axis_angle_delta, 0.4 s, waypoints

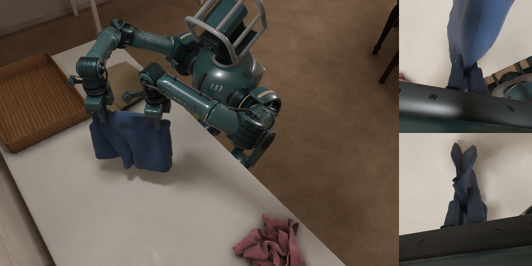R 510 -60 1073, 1 0 -100, -70 -71 -1, 8. L 382 73 1071, -1 -1 -100, -71 -70 1, 8. Base. Camera 727 709 1886, -41 -49 -77, -79 62 2

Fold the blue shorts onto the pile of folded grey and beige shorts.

right position: -0.5 -1.3 0.6; rotation: 0.03 0.03 -1.00 12.4; gripper: 0.4
left position: 2.5 1.3 0.5; rotation: 0.01 -0.01 -1.00 12.0; gripper: 0.5
base: 0.0 0.0 0.0
